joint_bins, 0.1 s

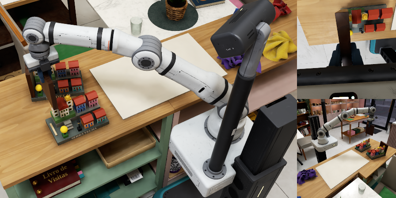R joints -56 51 36 0 94 56, 447 583 341, -1 -1 -100, 0 -100 1, 18. Torso joints 530. Base. Camera -591 812 1437, 54 -36 -76, -50 -86 5

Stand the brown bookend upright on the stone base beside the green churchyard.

127 127 141 128 116 129 0 128 128 128 128
